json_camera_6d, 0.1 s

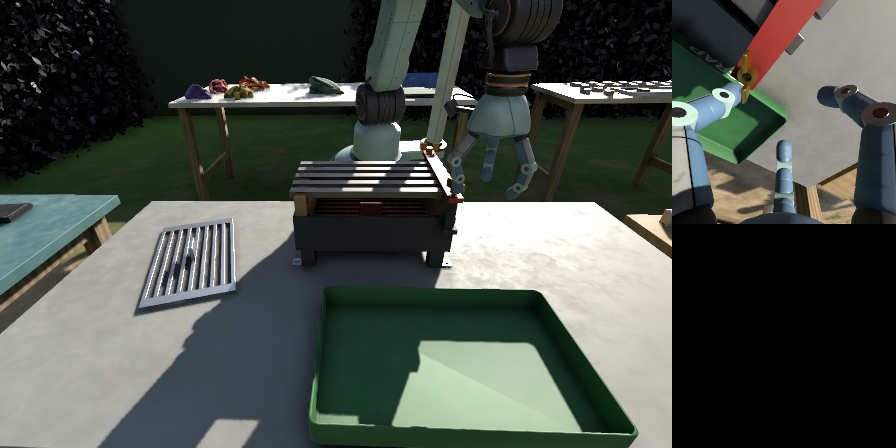R 262 -71 598, 4 86 50, 99 -10 11, 76, tips 0 -50 147, 38 22 147, -38 22 147. Base. Camera 451, -2 -87 -50
{"arm": {"position": [0.262, -0.071, 0.598], "rotation": [-0.143, -0.492, 0.859, 0.989, -0.102, 0.106], "gripper": 0.076, "thumb": [0.000, -0.050, 0.147], "index": [0.038, 0.022, 0.147], "middle": [-0.038, 0.022, 0.147]}, "base": [0.000, 0.000, 0.000]}

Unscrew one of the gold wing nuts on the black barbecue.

{"arm": {"position": [0.273, -0.078, 0.609], "rotation": [-0.145, -0.491, 0.859, 0.989, -0.105, 0.107], "gripper": 0.072, "thumb": [0.000, -0.044, 0.147], "index": [0.038, 0.022, 0.147], "middle": [-0.038, 0.022, 0.147]}, "base": [0.000, 0.000, 0.000]}
